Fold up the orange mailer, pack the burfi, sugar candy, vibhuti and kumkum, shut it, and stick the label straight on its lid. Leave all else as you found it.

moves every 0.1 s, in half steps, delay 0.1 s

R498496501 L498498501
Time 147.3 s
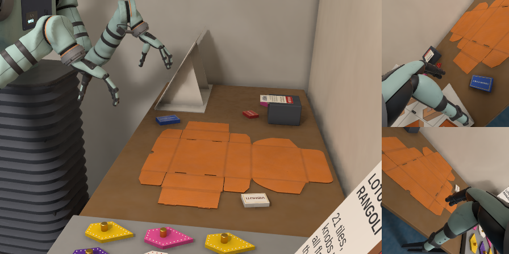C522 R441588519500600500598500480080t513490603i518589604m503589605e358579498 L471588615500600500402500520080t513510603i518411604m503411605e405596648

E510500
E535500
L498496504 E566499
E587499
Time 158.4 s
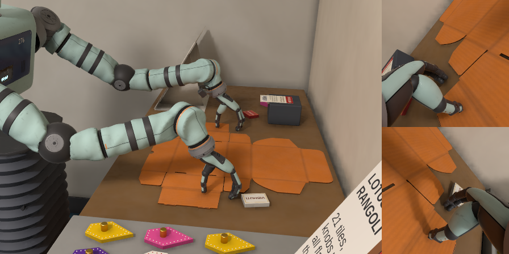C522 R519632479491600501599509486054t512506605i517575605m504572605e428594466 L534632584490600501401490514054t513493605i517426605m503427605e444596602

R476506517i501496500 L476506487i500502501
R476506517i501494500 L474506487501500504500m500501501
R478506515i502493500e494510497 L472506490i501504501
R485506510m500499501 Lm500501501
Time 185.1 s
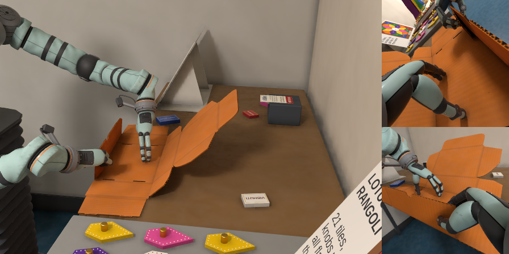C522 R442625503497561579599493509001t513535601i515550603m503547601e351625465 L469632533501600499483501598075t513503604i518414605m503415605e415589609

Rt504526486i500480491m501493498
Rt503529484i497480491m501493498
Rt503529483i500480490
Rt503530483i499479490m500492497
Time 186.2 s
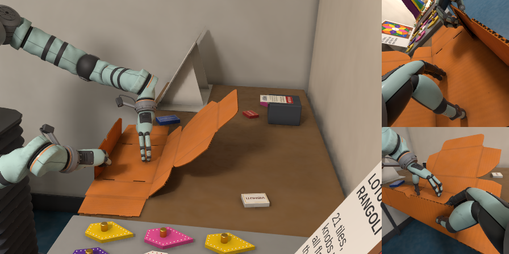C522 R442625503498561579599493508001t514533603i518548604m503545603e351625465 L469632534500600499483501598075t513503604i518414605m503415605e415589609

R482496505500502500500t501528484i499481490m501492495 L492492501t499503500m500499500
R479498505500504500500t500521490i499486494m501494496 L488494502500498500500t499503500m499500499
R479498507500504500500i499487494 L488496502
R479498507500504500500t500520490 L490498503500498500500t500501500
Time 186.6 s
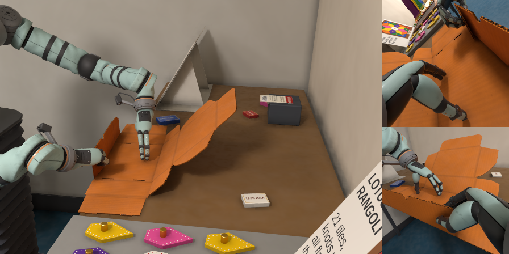C522 R440625503499561579600493507001t513533603i517548604m503546603e348626465 L468631534500600500482500598078t513506604i518414605m504415606e416589610

R480498505t501521490 L490498503
R481498507500502500500t502523489i500487494m500491495 L490498501500498500500
R483498507500504500500t502521490i500488495 L490498501
R488498504 L492496501500498500500
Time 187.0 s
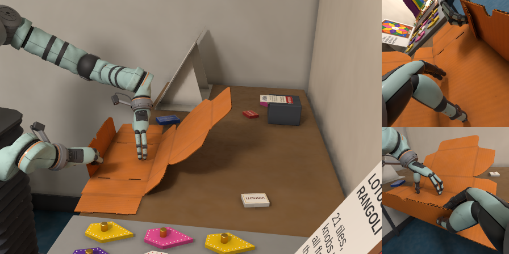C522 R436625505502562579600493504001t512533603i516547604m503547603e343627467 L466631534500600500481500598079t513507604i518414605m504415605e415590612

Rt504525488i501486494m501490495
Rt505528485i501484492m502489494
Rt505531481i499482490m502488493
R498498500t503526486i498487493m501490494
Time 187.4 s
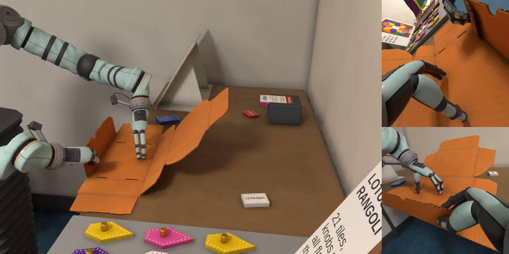C522 R434625505503561579600493502001t512532603i519547604m503546603e342628467 L465631534500600500480500598079t513507604i518414605m504415605e415590612

R496498501500508500500t501521490i500490496m499491496e492502499
R494498501500518500500t502521490m500491495e479502497
R492498501500522500500t503523489i499489495e475502495
R492498501500522502500t504526486i498486493m501489493e477502497 L498498502
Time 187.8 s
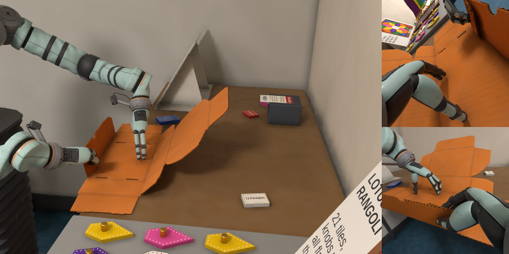C522 R434625505508562578600493496001t512532603i518547604m503547603e339628467 L465631534500600500480500598079t513507604i518414605m504415605e415590612

R496496501500514500500t503520490i499490495m499490494e490500497 L501508508500494500500
Rt502516494i500492497m499492496 L502516514500490500500
Rt501506498i502497499m500497499 L501512510500492500500
Rt501500500i501501500m501500500
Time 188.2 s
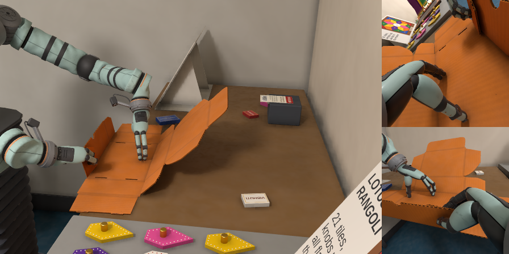C522 R434625505516562577599493485001t511532603i517546603m504547603e336628466 L465632536500600499476501597080t513507604i518414605m505413605e414591614

Rt501499500i501502500m501501500 Lm498503501
R500498502t501499500i501502500m501502500
Rt501499499i500503500m501503500
Rt501494500i500506501m500506501 L499508504m497503502
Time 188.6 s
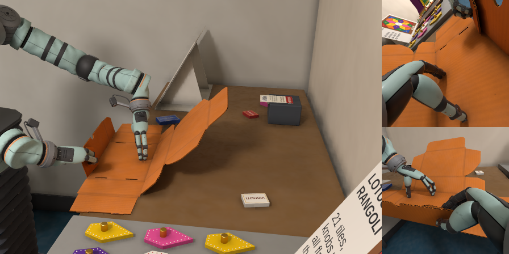C522 R434625505516562577599493485006t511530604i518548604m505549603e336628466 L466632536500600499475501597080t512507604i518414605m505413604e414591614

Rt501487500i500513501m500513501 Lm497504502
Rt502486500i500515501m498512501 Lm497504502
Rt501491501i499513501m498506501 L501508504t501500500
Rt500498501i499509501 Lm497505501
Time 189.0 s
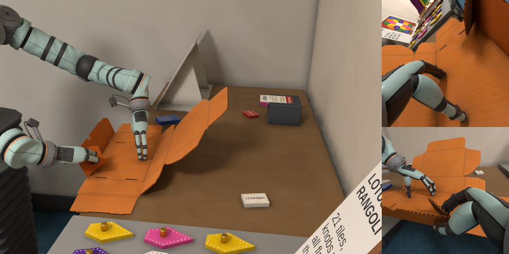C522 R433625505516561577599493485029t512519604i518561605m505560604e336628466 L465632536500600498475502597080t512507604i518414605m504413605e414591614

Ri500501500
Rt500502500i500495500 Lm496506501
Ri500494500
R500498498 Lt502500500m497506502
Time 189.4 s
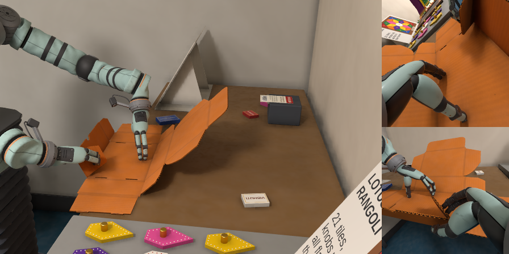C522 R434625505516561577599493485035t513516605i518566605m504562605e336628466 L465632536500600498475502597080t512507604i518414605m504413605e414591614

R503498477i500497500
R506496457
R507496449i500499500 Lt501499500
R506496447 Lm498507501
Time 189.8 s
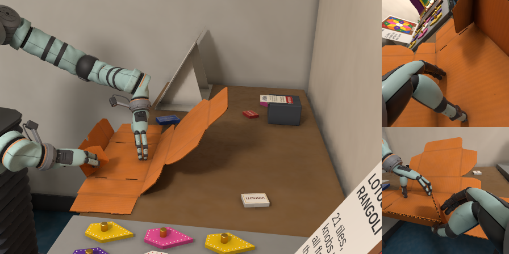C522 R434625500516562577599493485032t513517604i517561606m504562605e336627463 L465632536500600498475502597080t513507604i518414605m503414605e414591614

R506496447
R505496451e505490475
R504498469
hold
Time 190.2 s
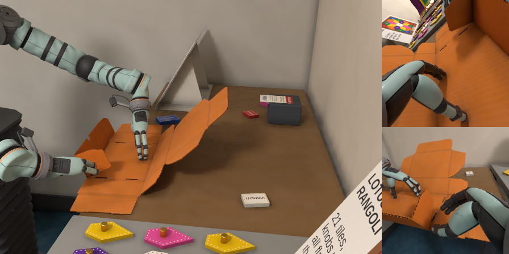C522 R435625488516561577599493485032t513517604i517561606m504562605e336625455 L465632536501600498475502597080t513507604i518414605m503414605e413591614

hold
Lt501498500
Lt501497500
Lt501496500
Lm499507501
R501498504 Lt500497501
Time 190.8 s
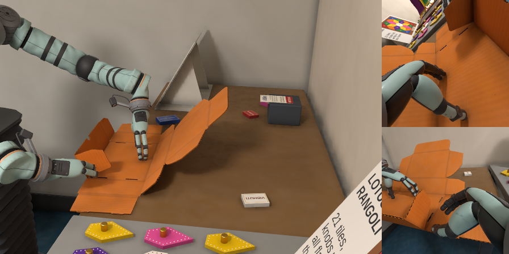C522 R436625487516561577599493485032t513517604i517561606m504562605e336624455 L465632536500600498475502597077t514505604i518414605m503414605e414591614

hold
Lm499508501
R500498502
Lt499498500
R516492486498500502500t500499500i500501500m500501500
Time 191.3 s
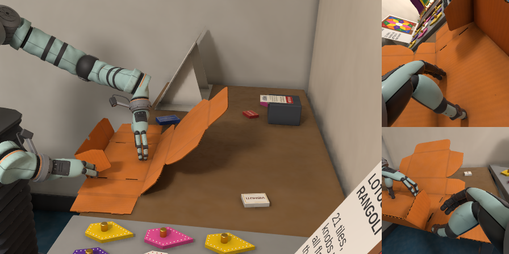C522 R436625487516561577599493485032t513517604i517561606m504562605e336624455 L465632536500600498475502597077t514504604i518414605m503414605e414591614

R543484460492498503500
R562478441487496506500i500502500
R568476438487498506500i500501500m500501500
R573480447486498504500t500499500i500501500m500501500e580462478
